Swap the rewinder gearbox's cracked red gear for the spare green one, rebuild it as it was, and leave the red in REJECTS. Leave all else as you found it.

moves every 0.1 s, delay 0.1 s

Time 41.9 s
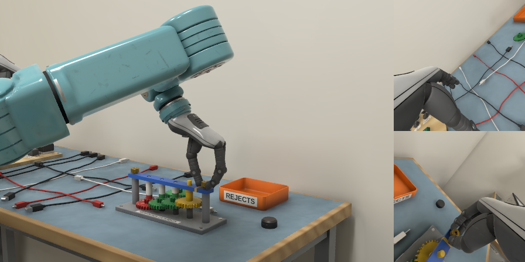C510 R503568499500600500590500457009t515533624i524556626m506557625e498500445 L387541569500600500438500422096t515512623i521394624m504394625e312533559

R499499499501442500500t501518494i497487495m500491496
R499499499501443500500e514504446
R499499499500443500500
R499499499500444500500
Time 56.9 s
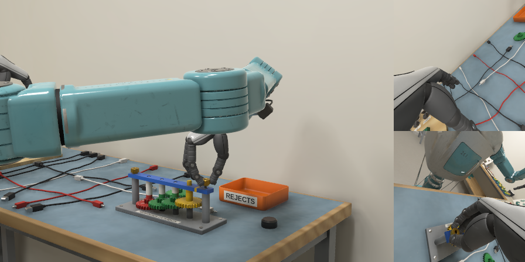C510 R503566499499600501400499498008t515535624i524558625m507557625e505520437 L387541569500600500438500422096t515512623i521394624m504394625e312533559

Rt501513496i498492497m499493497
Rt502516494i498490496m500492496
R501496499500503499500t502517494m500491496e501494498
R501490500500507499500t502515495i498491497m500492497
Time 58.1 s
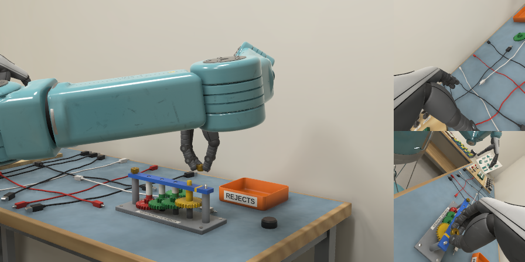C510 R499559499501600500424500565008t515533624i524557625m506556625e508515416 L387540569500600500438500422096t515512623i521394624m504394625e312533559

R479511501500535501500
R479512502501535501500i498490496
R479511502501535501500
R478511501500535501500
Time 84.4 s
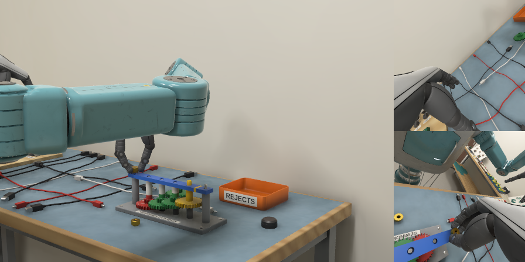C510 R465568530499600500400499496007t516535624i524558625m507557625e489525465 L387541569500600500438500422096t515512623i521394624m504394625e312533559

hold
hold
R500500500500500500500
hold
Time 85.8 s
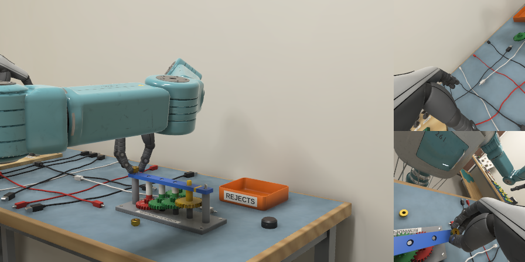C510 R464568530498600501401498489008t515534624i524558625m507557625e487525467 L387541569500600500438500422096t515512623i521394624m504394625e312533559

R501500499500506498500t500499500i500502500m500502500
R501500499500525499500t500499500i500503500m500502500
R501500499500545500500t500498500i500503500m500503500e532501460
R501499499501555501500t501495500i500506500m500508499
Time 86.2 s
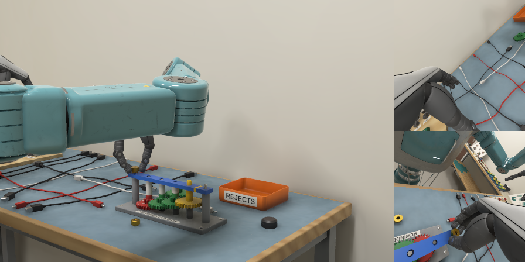C510 R464568530501600500401501513014t514531624i524560625m507560626e491526463 L387541569500600500438500422096t515512623i521394624m504394625e312533559

R500499499501556501500m500508499
R499499499501552501500t500498500m499506499e519480464
R499499500501547501500m500501500
R499499499501544501500t500501500i499500500
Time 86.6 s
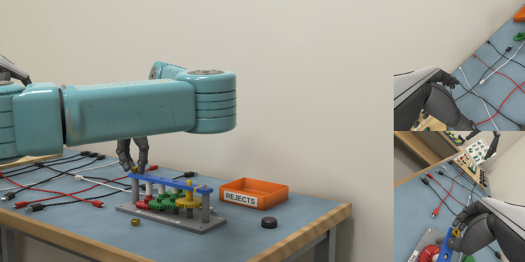C510 R465568529501600500438501579024t515527624i524565625m506568625e502522446 L387541569500600500438500422096t515512623i521394624m504394625e312533559

R499500500501543502500m500498500e500472491
R499500500500543502500
R499500500500545501500
R499500500500548500500e488486519
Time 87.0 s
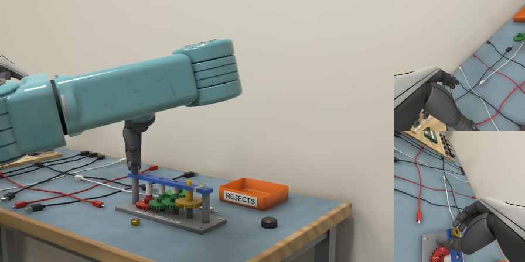C510 R464568529500600499496501600023t515528624i524565625m506566625e502511442 L387540569500600500438500422096t515512623i521394624m504394625e312533559

R500500501500551501500
R500499502501554501500e476489536
R500500501500557500500
R500500501500558500500
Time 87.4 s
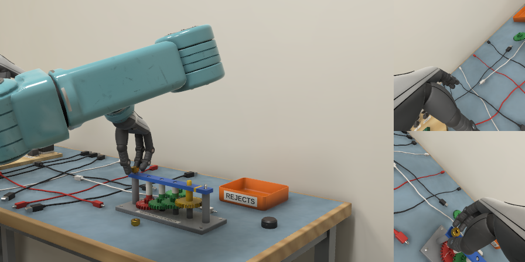C510 R464568529500600500565500576022t515528624i523565625m506566625e496506452 L387541569500600500438500422096t515512623i521394624m504394625e312533559

R499500501500558500500e464500541
R499500501500558500500
R500500500499558500500t500505500i500497501m500496501e462504534
R500501500499558501500e462502529
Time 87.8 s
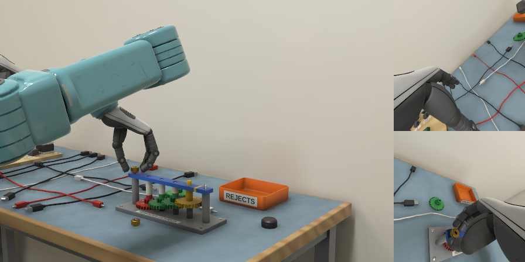C510 R464567530500600500600500503022t515528624i523565625m506566625e482506469 L387540569500600500438500422096t515512623i521394624m504394625e312533559

R500500500500557500500t500505500i500496500m500495500e468514525
R500501500500557500500t500499500i500493500m500494500e469514521
R501501500500546500500t500499500m500494500e472505516
R501499501501524499500i500500499m500495500
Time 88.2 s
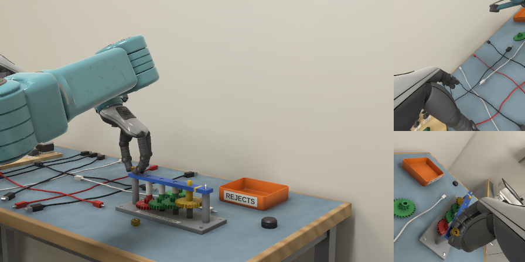C510 R464568530500600499571500429013t515531625i524560626m506559626e468510479 L387541569500600500438500422096t515512623i521394624m504394625e312533559

R500500500501495500500t500501499i500499499m500499499
R500501500500467500500t501508498i499494498m500496498e522503490
R499499501500449500500t501514496i499490498m499493497e529494483
R499499501500443500500t502520493i498488496m499491495e527477477
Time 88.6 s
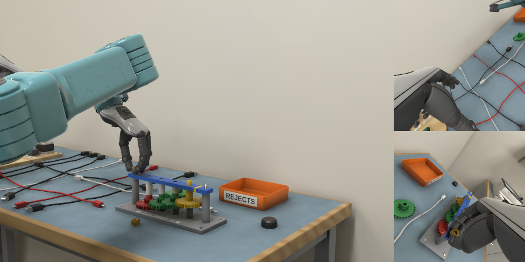C510 R464568530500600500582500443010t515533624i524558625m506557625e468510479 L387541569500600500438500422096t515512623i521394624m504394625e312533559

R499499500500442500500t501518494
R499499499500443500500m500491495
R499499499500443500500m500491496
R499498499500443500500
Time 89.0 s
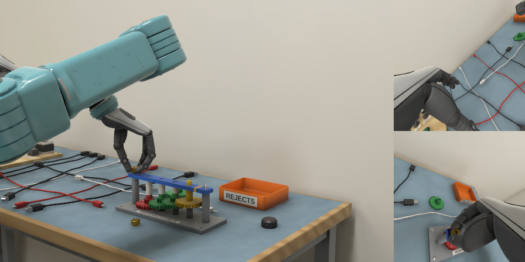C510 R465568530500600500597500523007t515534624i524557625m506556625e480502469 L387541569500600500438500422096t515512623i521394624m504394625e312533559

R499498499500443500500i497489496e535502460
R499499499500443500500
R499499499500444500500e527506461
R499499499500448500500
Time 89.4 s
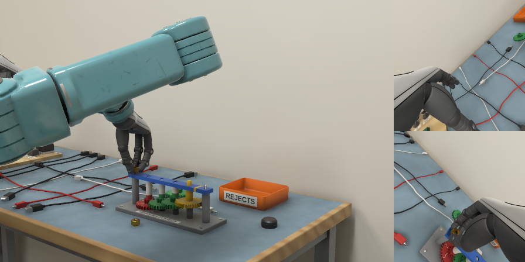C510 R465568530501600500549500587007t516535624i524558626m506557625e494503453 L387541569500600500438500422096t515512623i521394624m504394625e312533559

R499499499500451500500
R499499499499455501500
R499499499499458501500
R499499500500459500500
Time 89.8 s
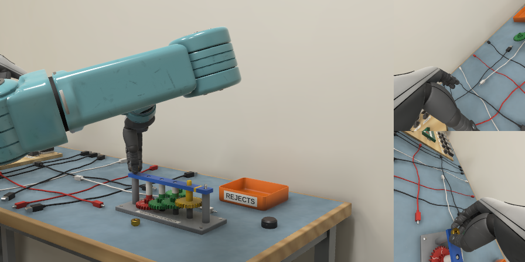C510 R465568530501600500482500598007t515535624i524558626m506557625e501507442 L387541569500600500438500422096t515512623i521394624m504394625e312533559

R500499500500457500500e503536507
R500499500499455500500
R500500500499451500500
R500500500499446500500
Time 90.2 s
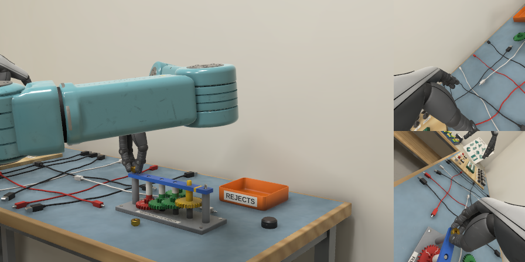C510 R465568530501600500427500569007t515535624i524558626m506557625e502519445 L387541569500600500438500422096t515512623i521394624m504394625e312533559

R500500499499443500500
R500500499500443499500
R500500499500459499500
R500499499500481499500e484495517
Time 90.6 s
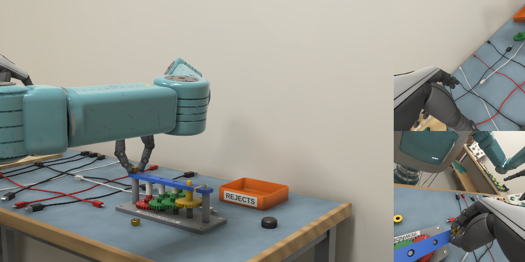C510 R465568530499600500400499497007t515534624i524557626m506556625e491525462 L387541569500600500438500422096t515512623i521394624m504394625e312533559

R500499499500495499500
hold
hold
R501500499500502499500t500511496i499493497m500495497
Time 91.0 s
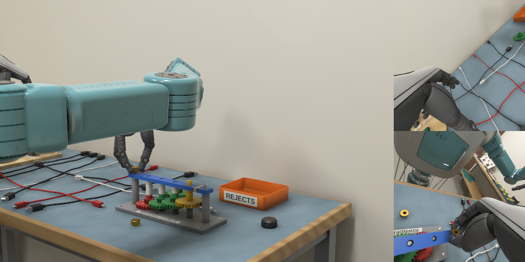C510 R464568530499600500401499488007t515534624i523557626m506556625e487524467 L387541569500600500438500422096t515512623i521394624m504394625e312533559

Rt500503499i500498499m500499499
R501500499500503499500t500499500i500501500m500501500
R501500499500507499500t500499500i499502500m500501500
R501500499500525500500t500499500i499502500m500502500
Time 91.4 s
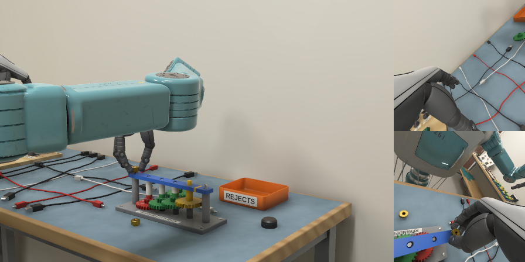C510 R464568530500600500400500491011t515532624i524558626m506558625e488524466 L387541569500600500438500422096t515512623i521394624m504394625e312533559

R501500499500544500500t501498500i500503500m500502500e532498461
R501499499500555500500t501494500i500508500m500508500
R501499499501557501500i500508500m500508500
R500499500502552501500t500498500i500504500m500507499e518479463
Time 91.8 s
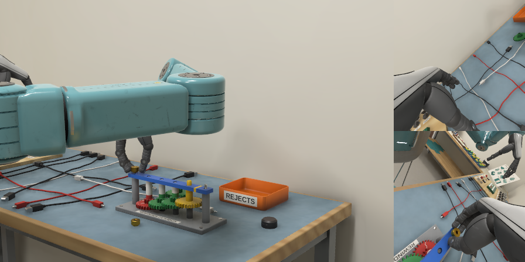C510 R465568529501600499414502551020t515528624i523564626m506563625e498523453 L387541569500600500438500422096t515512623i521394624m504394625e312533559

R499499499501546501500m500502500
R499499499501542501500m500499500e503470484
R498500500501541502500
R498499500500541502500e494471500
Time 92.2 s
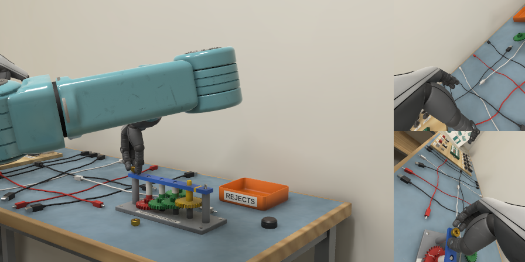C510 R465568529501600500464501593024t515527624i523566626m506567625e503513442 L387541569500600500438500422096t515512623i521394624m504394625e312533559

R499500500500543501500
R500500500500547500500
R499500501500550500500e483486525
R499500501500554501500
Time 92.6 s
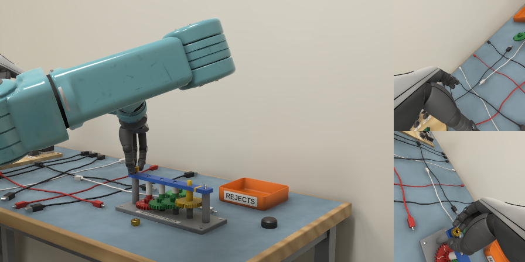C510 R464568529500600499527500596024t515527624i523566626m506566625e499504445 L387540569500600500438500422096t515512623i521394624m504394625e312533559

R500500501501557501500e471491539
R500500501500558500500
R500500501500558500500e465500540
R499500501500558500500
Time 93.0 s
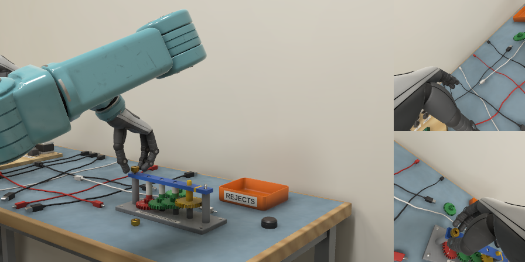C510 R464567530500600500588500547024t515527624i523566626m506566625e488500460 L387541569500600500438500422096t515512623i521394624m504394625e312533559

R500501500500558500500t500503500i500496500m501496500e466510533
R500501500499557500500t500504500i500495500m501495500
R500500501500557500500t500504500i500494500m500495500
R499501500500557500500t500504500i500494500m500495500
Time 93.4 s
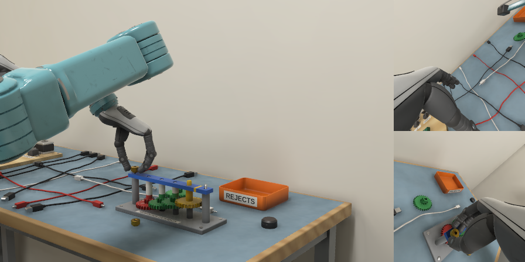C510 R464567530500600500594500467017t515530624i524562626m507562625e474504474 L387541569500600500438500422096t515512623i521394624m504394625e312533559

R500501500500550500500t500504500i500494500m500495500e473511516
R501500500500528500500i500498500m500495500
R500499501500501500500t500499500i500499499m500495500
R500500500500472500500t501505498i499495498m500497498e518501491
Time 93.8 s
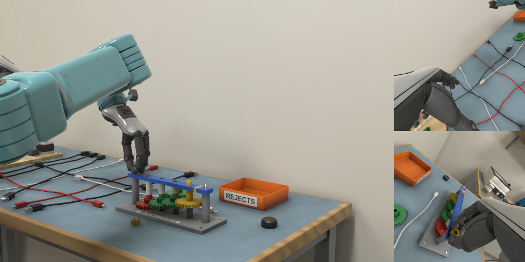C510 R464567530500600500563500422011t515532625i524559626m507558626e464510481 L387541569500600500438500422096t515512623i521394624m504394625e312533559

R500500500501452500500t501513496i498491497m499495496
R500499501501444500500t502520493i498488496m499492495e530483478
R499499500500443500500
R499499500500443500500
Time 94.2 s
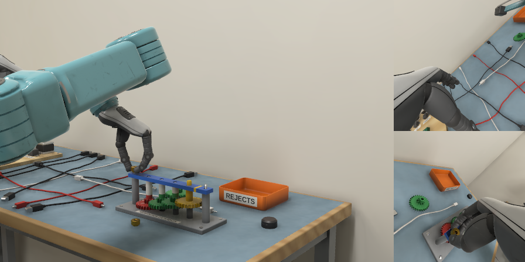C510 R464568530500600500597500478008t516534624i524558625m506556625e473507475 L387540569500600500438500422096t515512623i521394624m504394625e312533559

R499499499500443500500t501517494
R499498499500442500500i497489496
R499498499500442500500
R499499499500443500500e532504459
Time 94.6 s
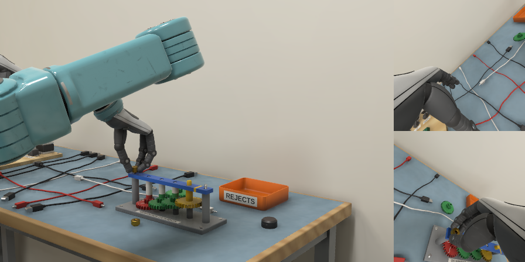C510 R465568529500600500582500557007t516535624i524558626m506557625e488503462 L387541569500600500438500422096t515512623i521394624m504394625e312533559

R499499499500444500500
R499498499500447500500
R499499499500451500500
R499499499500455500500
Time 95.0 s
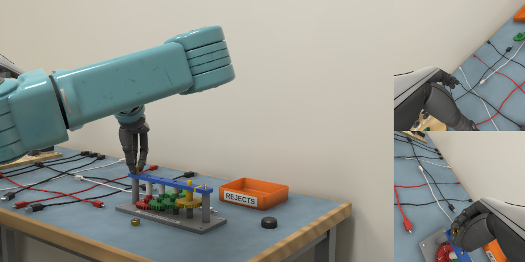C510 R465568529501600500518500598007t515535624i524558626m506557625e499506446 L387541569500600500438500422096t515512623i521394624m504394625e312533559

R499499499499457500500
R499499500499459500500
R499499500499458501500e502530506
R500499500499456501500
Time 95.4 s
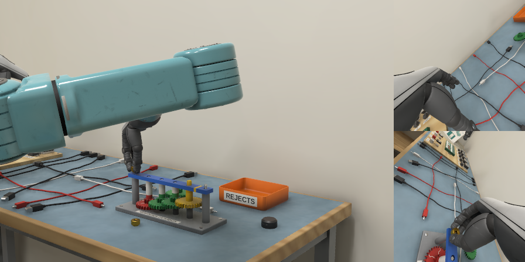C510 R465568530501600500457500590007t515535624i524558626m506557625e502512442 L387541569500600500438500422096t515512623i521394624m504394625e312533559

R500499500499451500500
R500499500500446499500
R500500500500443499500
R500500500500442499500
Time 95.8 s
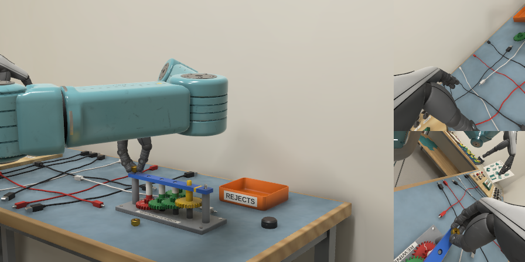C510 R465568530500600500408500539007t515535624i524558626m506557625e499523451 L387541569500600500438500422096t515512623i521394624m504394625e312533559

R499499499500455500500
R499499499499477500500
hold
hold
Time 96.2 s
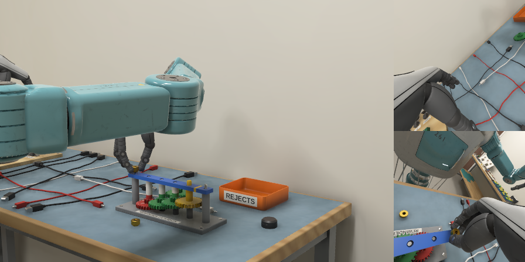C510 R464567530499600500401499488007t515534624i524557625m506556625e487525467 L387541569500600500438500422096t515512623i521394624m504394625e312533559

hold
R500500500500500500500
hold
hold
hold
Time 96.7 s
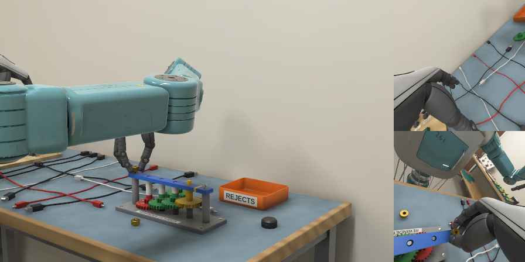C510 R464567530498600500401498488007t515534624i524557625m506556625e487525467 L387541569500600500438500422096t515512623i521394624m504394625e312533559

R500499499500502499500t501515495i498491497m500494497
R500499499500503498500t501506498i499496499m500497499
R501499499501503498500t500499500i500501500m500501500
R501500499501506499500
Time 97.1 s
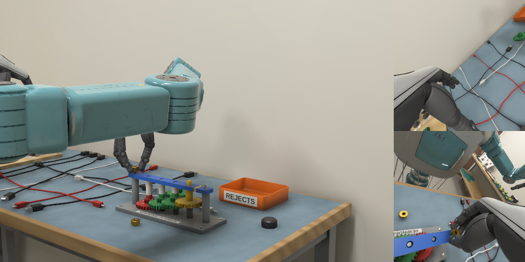C510 R464567530499600500401499490009t515533624i524557626m506557625e487525467 L387541569500600500438500422096t515512623i521394624m504394625e312533559

R501500499500525499500t500499500i500502500m500502500
R501500499500545499500t500499500i500502500m500502500
R501500499500555500500t500496500i500505500m500505500e533496453
R501500499501557501500t501495500i499508499m500507499
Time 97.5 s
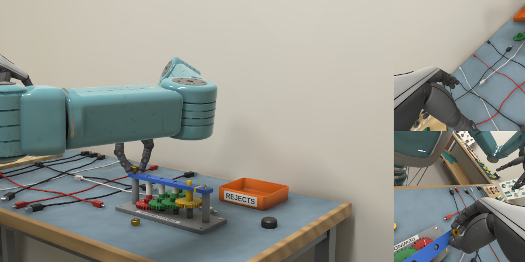C510 R465567530501600500405501532014t514531624i524560626m506560625e494526458 L387541569500600500438500422096t515512623i521394624m504394625e312533559

R500499499501553501500t501497500i500506499m500507499e519479463
R499499499501547502500i500503500m500504500
R499499499501544501500m500500501
R499500500501543501500e500475493
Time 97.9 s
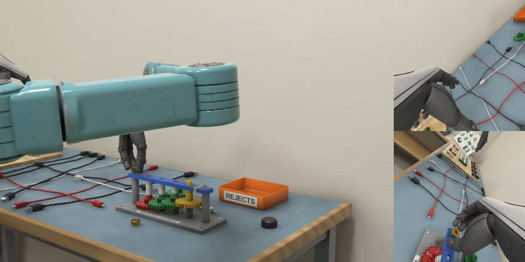C510 R465567529501600499452501587024t515527624i524566625m506567625e503519443 L387541569500600500438500422096t515512623i521394624m504394625e312533559

R498500500501543501500e495471501
R498500500500544501500
R499500500500547501500
R500500501500551501500
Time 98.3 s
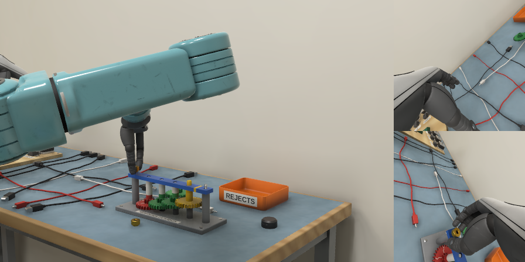C510 R464567529500600499513501599023t515527624i524566625m506566625e501509443 L387540569500600500438500422096t515512623i521394624m504394625e312533559

R500499501501555500500e477489535
R500499501500557500500
R500500501500558500500e467496542
R500501501500558500500
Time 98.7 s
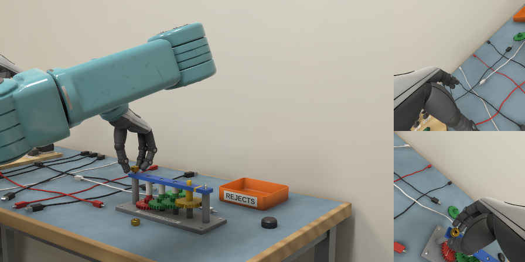C510 R464567529500600500579500561023t515527624i524566625m506566625e493505456 L387541569500600500438500422096t515512623i521394624m504394625e312533559

R500501501500558500500e464504537
R499501500500558501500t500504500i500495500m500495500e463503533
R499501500500558501500e464504528
R500500500500557500500t500504500i500494500m500494500
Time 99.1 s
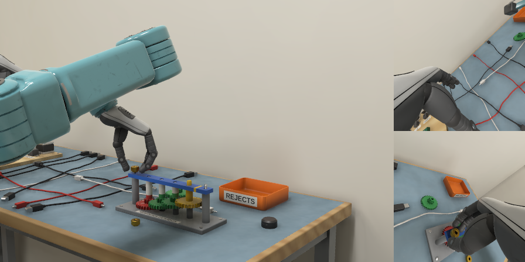C510 R464567530500600501598500482019t515529624i524564626m506563626e478506472 L387541569500600500438500422096t515512623i521394624m504394625e312533559

R500500500499557500500t500504500i500494500m500494500e467512522
R500501500500546500500i500494500m500495500e471504517
R500499501501523500500t500499500i500499500m500494500
R500499500500495500500t500502499i499497499m500498499e503500498
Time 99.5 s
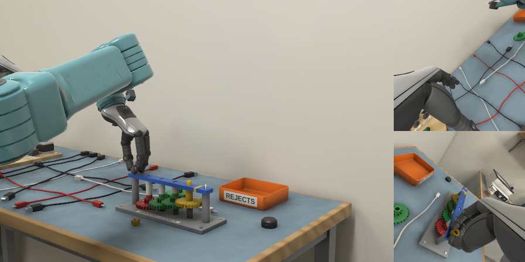C510 R464567530500600500563500422011t515532624i525559626m506558626e465509481 L387541569500600500438500422096t515512623i521394624m504394625e312533559

R500501500499467500500t501510497i498494497m500494496e521504490
R500500501500450500500t502518494i498490496m500492495
R499499500501444500500t502519493i498490496e529479477
R499499500501443500500t501518494m499492496
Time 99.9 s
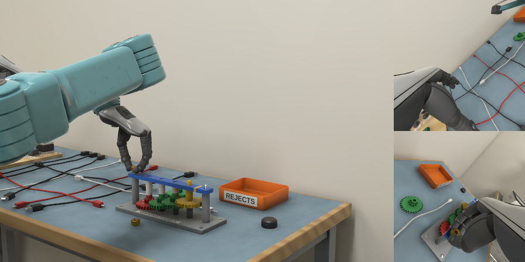C510 R464568530500600500592500461008t516534624i524558625m507556625e471509477 L387541569500600500438500422096t515512623i521394624m504394625e312533559

R499499500500442500500
R499499500500442500500i498489496
R499498500500443500500t501516494
R499498499500443500500
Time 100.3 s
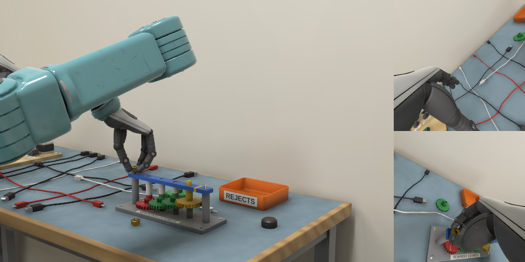C510 R464568529500600500591500542007t516535623i525558625m506556625e484502465 L387541569500600500438500422096t515512623i521394624m504394625e312533559

R499499499500443500500e532506459
R499499499500444500500
R499498499500447500500
R499499499500450500500
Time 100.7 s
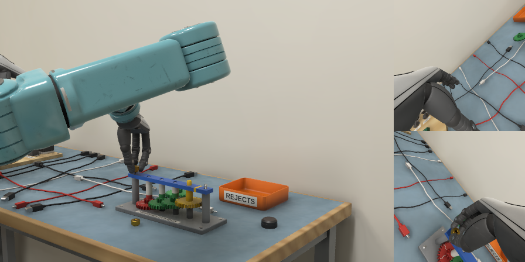C510 R465568529500600500532500595007t516535623i525558625m506557625e498505449 L387541569500600500438500422096t515512623i521394624m504394625e312533559

R499499499500454500500
R499500500500458500500
R500500501499459500500
R500501500499457500500e501534509
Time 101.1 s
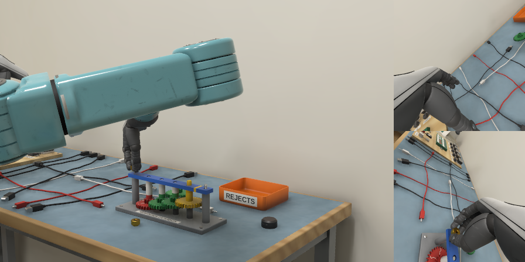C510 R465567529501600501468500595007t516535623i525558625m506557625e502510441 L387540569500600500438500422096t515512623i521394624m504394625e312533559

R500501500499454500500
R501501500499450500500
R500500500500446499500
R500499500500443499500
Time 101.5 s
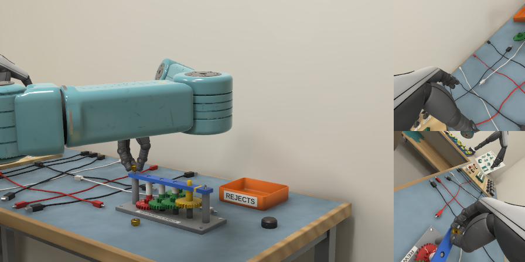C510 R465567530500600500415500553007t516535623i525558625m506557625e501522448 L387541569500600500438500422096t515512623i521394624m504394625e312533559

R500498500500444499500e464499548
R500498500500461500500
R500499499500483500500
R501500499t501514495
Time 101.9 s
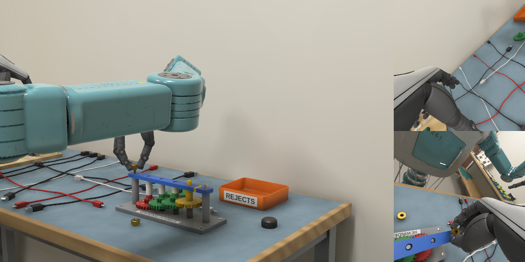C510 R464566530499600501400499490007t515535623i525557625m506556625e489524465 L387541569500600500438500422096t515512623i521394624m504394625e312533559

Rt500510497i497492497m500494497
hold
R500500500500500499500
hold
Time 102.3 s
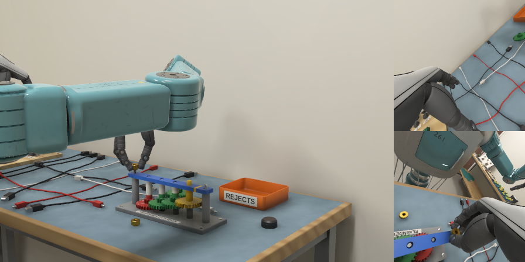C510 R464566530499600500401499490008t515534624i524557625m506556625e488524466 L387541569500600500438500422096t515512623i521394624m504394625e312533559

R500496500500503500500
R500490500500507500500
R500485500500517500500
R499484499500527500500
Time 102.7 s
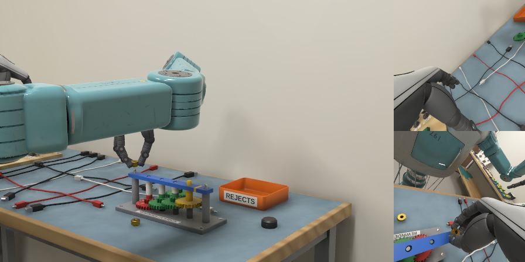C510 R464564529500600500400500497008t515534624i524557625m506556625e489523465 L387541569500600500438500422096t515512623i521394624m504394625e312533559

R494491495500534500500e525493467
R488501490500535501500t500512496e526494461
R484512487500535501500t501514495i498491497m500493497
R482520486500535501500t501516495m500492497
